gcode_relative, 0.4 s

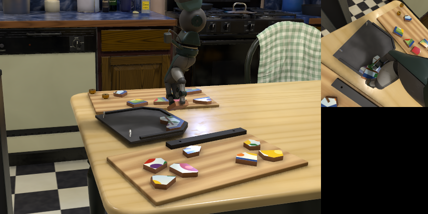R 472 75 840, 13 -58 -80, -43 70 -57, 20, tips 15 23 124, 15 71 125, 6 45 63. Base. Camera 409 -1138 1198, 1 96 -29, 100 0 2

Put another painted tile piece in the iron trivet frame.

G91 G1 X-26.3 Y38.7 Z0.9 A7.0 B10.9 C33.2 S4.4
